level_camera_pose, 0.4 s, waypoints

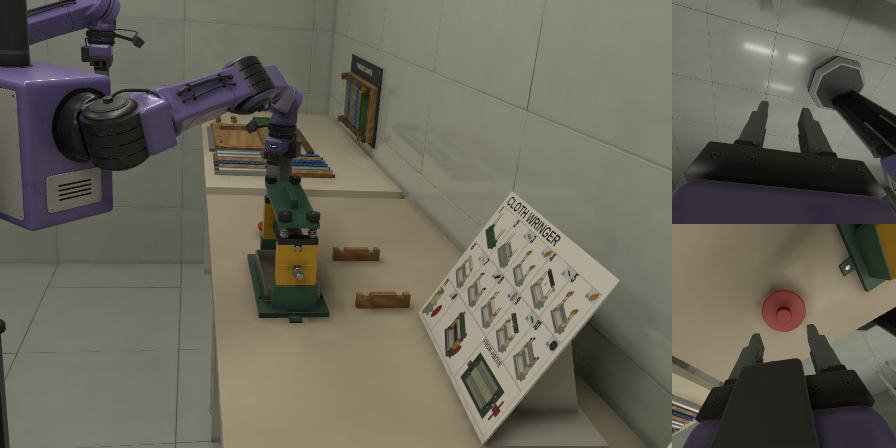R -102 475 1662, 0 100 0, -32 0 -95, 63. L -558 303 1762, 0 100 0, 23 0 -97, 43. Base. Camera 605, 3 32 95, 100 -8 0
R475619666500600500468500405063 L360576690500600500523500403043 B500500500

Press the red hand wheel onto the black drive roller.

R475631666500600500467500406063 L361576690
